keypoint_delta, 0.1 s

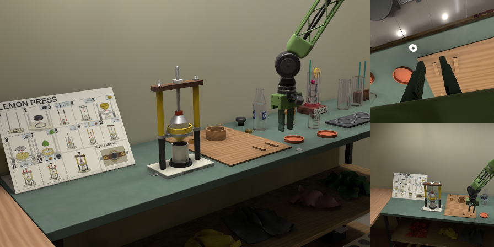R 353 453 1575, 0 100 0, -82 0 -57, 31. Base. Camera 536, -1 25 97, 100 3 0

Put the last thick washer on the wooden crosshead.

R536534510498500503504500495 B500500500
